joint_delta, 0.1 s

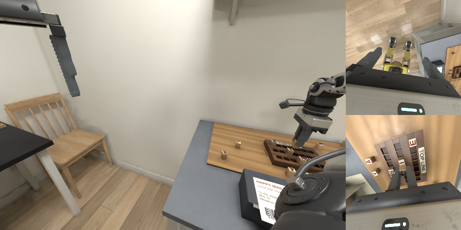R joints 27 132 -74 82 -42 65 -83, 114 -682 97, 1 0 -100, 47 -89 0, 17. L joints 128 10 -76 77 -55 115 -100, 341 5 356, 0 0 -100, 0 -100 0, 110. Torso joints 312. Base. Camera 112 -57 397, 71 -56 -43, -62 -78 0

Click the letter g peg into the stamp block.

R510497485493492501469492 L500500500500499500499500
